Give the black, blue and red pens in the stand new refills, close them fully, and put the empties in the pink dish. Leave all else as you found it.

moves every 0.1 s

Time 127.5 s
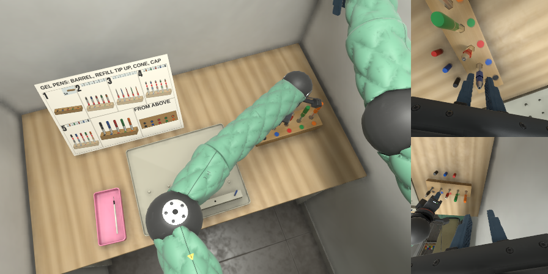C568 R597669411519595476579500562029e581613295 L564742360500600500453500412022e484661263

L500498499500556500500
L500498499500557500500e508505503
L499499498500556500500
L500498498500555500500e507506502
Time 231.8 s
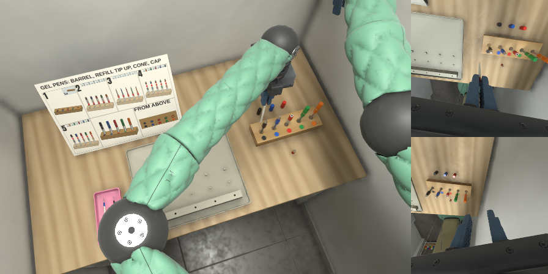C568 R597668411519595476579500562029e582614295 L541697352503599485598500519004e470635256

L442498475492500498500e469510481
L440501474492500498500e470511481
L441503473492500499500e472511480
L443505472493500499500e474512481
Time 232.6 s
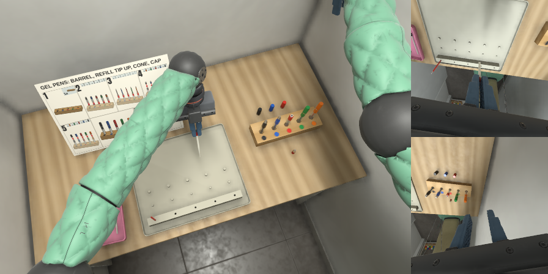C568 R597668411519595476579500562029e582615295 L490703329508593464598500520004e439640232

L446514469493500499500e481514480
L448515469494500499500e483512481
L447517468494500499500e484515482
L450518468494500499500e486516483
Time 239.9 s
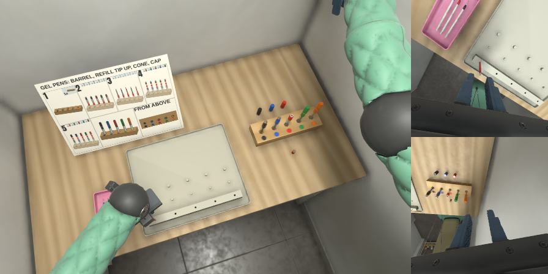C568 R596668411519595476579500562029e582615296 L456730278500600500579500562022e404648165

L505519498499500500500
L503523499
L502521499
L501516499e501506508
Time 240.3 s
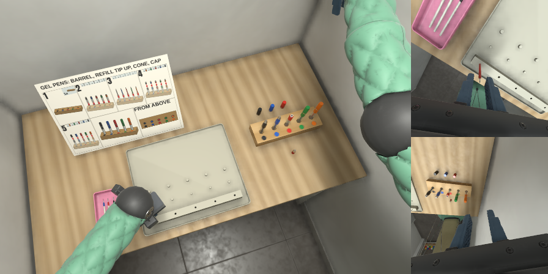C568 R596668411519595476579500562029e582615296 L457739278500600499579501562022e404652167

L501508499
hold
hold
L502498499500500500478
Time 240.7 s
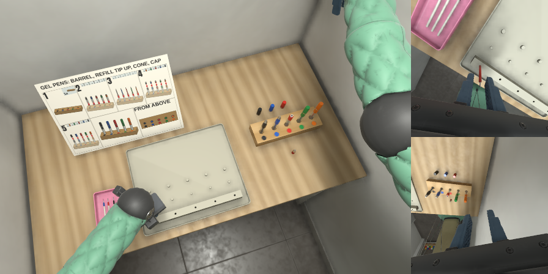C568 R597668411519595476579500562029e582615296 L457742278500600500579500562022e404652167

hold
hold
hold
hold
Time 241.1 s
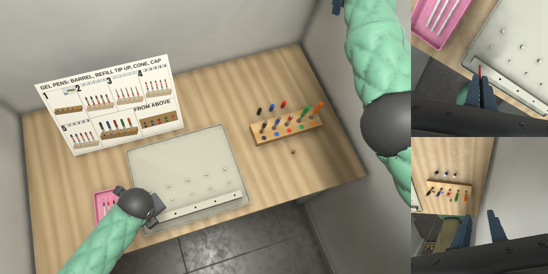C568 R597668411519595476579500562029e582615296 L457742278500600499579500562004e404652168

hold
L501494499
L501485499
L501475499
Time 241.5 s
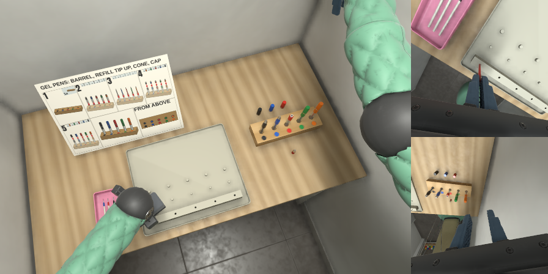C568 R596668411519595476579500562029e582615296 L457738278500600500579500562004e404651167

L502469499
L501468500
L501472500e501491505
L501481499
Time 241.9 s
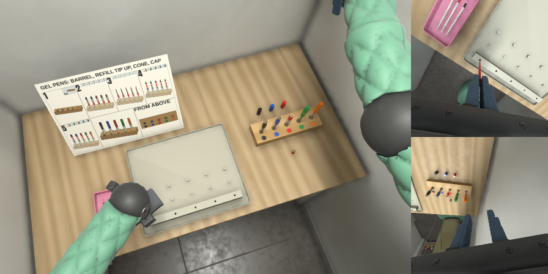C568 R597668411519595476579500562029e582614296 L457726278500600500579500562004e404647165

hold
L502498499
hold
hold
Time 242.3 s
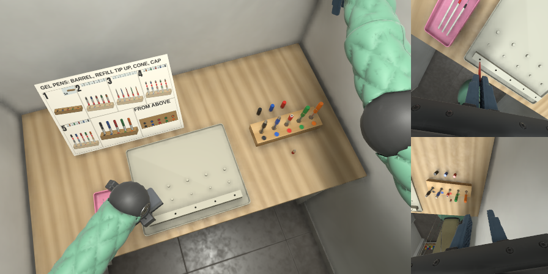C568 R596668411519595476579500562029e582614296 L457726278500600499579500562004e404646165

L508496505
L517494512
L530492522500499500500
L540491529e513497549
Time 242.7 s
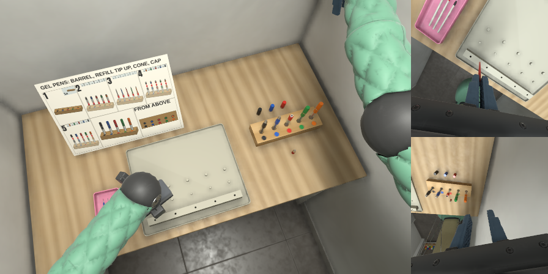C568 R597668411519595476579500562029e582614296 L466724285500600499578500562004e406646173

L548489535501499500500e517493556
L550488537
L553487538501499500500
L555488537500499500500e528500562
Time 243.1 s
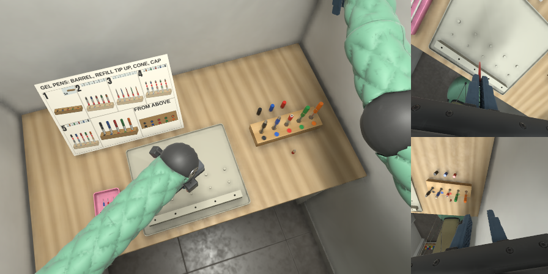C568 R597668411519595476579500562029e582614296 L487719300500600500577500563004e414643195

L555488536500499500500e531497560
L555488537501499500500e533498557
L554490535501498500500e536499555
L554489534
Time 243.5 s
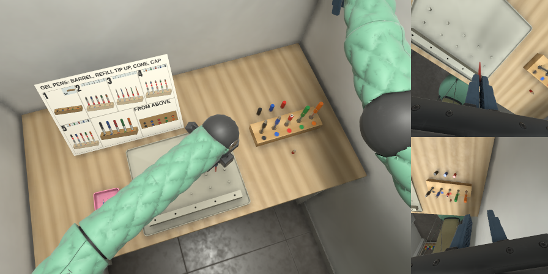C568 R597668411519595476579500562029e582614295 L511715316500600500576500565004e427640218

L556488535500499500500
L555490533500498500500e543502549
L556489533501498500500e546502548
L556488533501498500500e548502545
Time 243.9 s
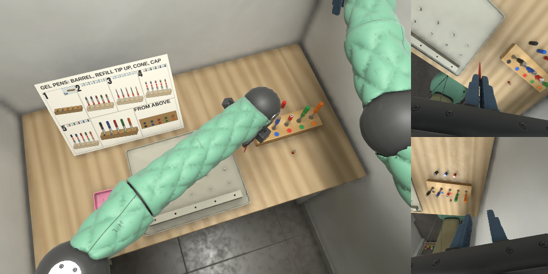C568 R597668411519595476579500562029e581614295 L534711330500600500574500567004e445639238

L555488534501498500500e552501544
L555487535501498500500e555502542
L553484536501498500500e556503539
L550484537501498500500e557505536
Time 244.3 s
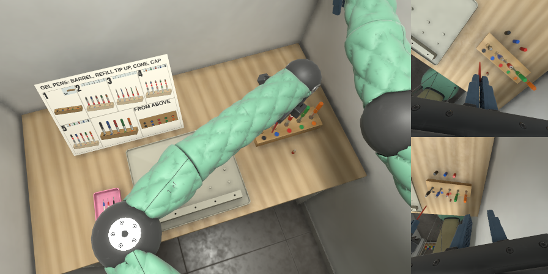C568 R597668411519595476579500562029e581614295 L558706346500600500572501569004e467637254

L546482539501498500500e559504533
L540482537501498500500e557504528
L530485530e549504522
L519491521501499500500e536507515
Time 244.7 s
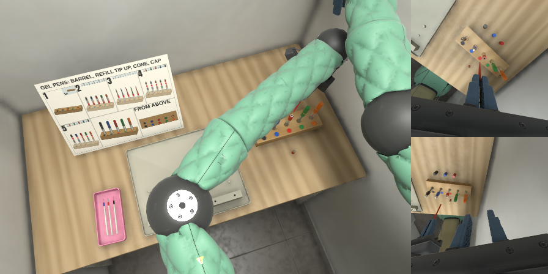C568 R597669411519595476579501562029e581614295 L574700361499600500570501571004e489635265

L509501512e524510510
L504508505
L500506501
hold
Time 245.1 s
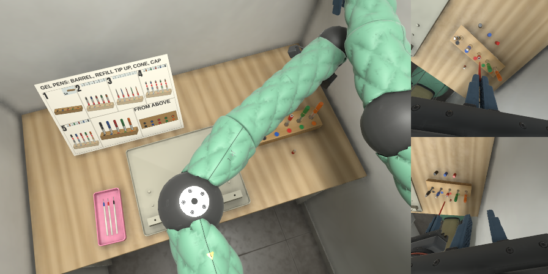C568 R597668411519595476579500562029e581614295 L576702364500600500570500571004e493637267

hold
L500499498
hold
hold
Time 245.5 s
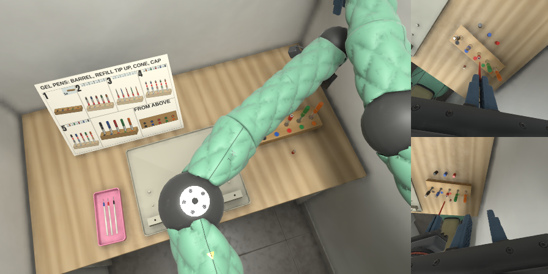C568 R597668411519595476579500562029e581614295 L576703363500600500570500571004e494637267

L498498498
L497498497
hold
hold
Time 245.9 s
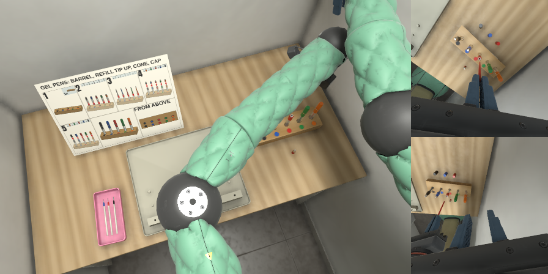C568 R597668411519595476579500562029e581614295 L576702363500600500570500571004e493637266

hold
L500505498
L500512497
L500517497
L500517498
